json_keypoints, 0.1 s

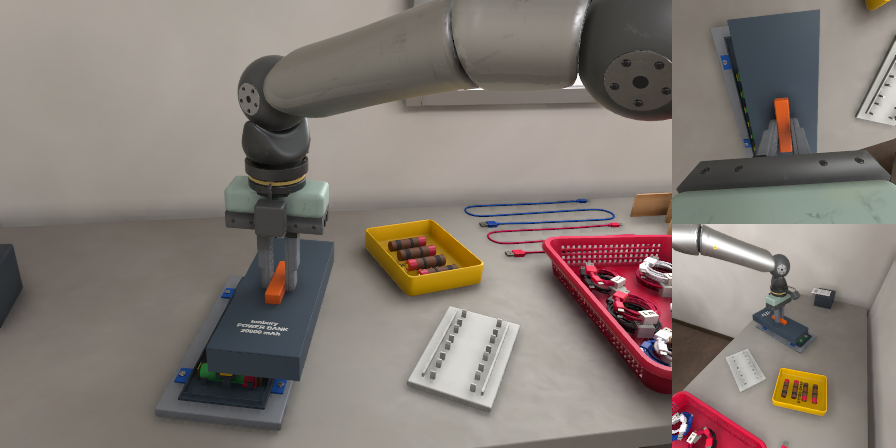R 554 -410 926, -1 0 -100, -95 30 1, 17. Camera 604 216 1301, -17 -89 -43, -98 17 3
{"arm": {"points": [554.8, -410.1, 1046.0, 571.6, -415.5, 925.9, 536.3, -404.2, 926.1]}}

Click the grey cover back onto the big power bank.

{"arm": {"points": [583.6, -423.6, 1040.7, 592.6, -426.5, 920.7, 573.5, -420.5, 920.8]}}
